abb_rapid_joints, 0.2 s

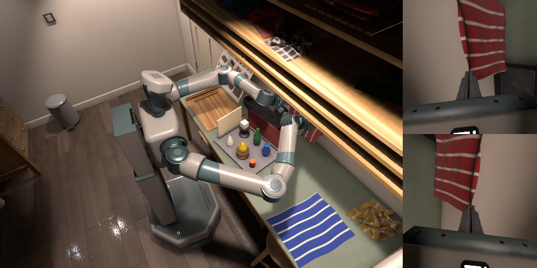R joints 82 43 -73 98 42 -63 -38, 844 -233 291, 84 12 -53, 53 8 85, 2. L joints 89 8 -84 87 31 -90 -7, 818 -30 291, 84 11 -53, -53 -7 -85, 2. Torso joints 643. Base. Camera 69 -934 1318, 13 65 -75, 94 -31 -11
T_ROB_R: MoveAbsJ [82.5,42.9,-73.2,98.3,42.5,-62.7,-37.7], vmax, fine, tool0;
T_ROB_R: g_MoveTo 1.9;
T_ROB_L: MoveAbsJ [89.2,7.8,-83.7,86.8,31.0,-90.1,-7.0], vmax, fine, tool0;
T_ROB_L: g_MoveTo 1.9;
Set_torso [643.1];
Set_base [0.0,0.0,0.0];

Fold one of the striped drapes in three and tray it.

T_ROB_R: MoveAbsJ [82.4,43.0,-73.2,98.4,42.4,-62.7,-37.6], vmax, fine, tool0;
T_ROB_R: g_MoveTo 0.0;
T_ROB_L: MoveAbsJ [89.3,7.8,-83.7,86.9,30.9,-90.1,-6.9], vmax, fine, tool0;
T_ROB_L: g_MoveTo 0.0;
Set_base [-5.2,60.7,0.0];
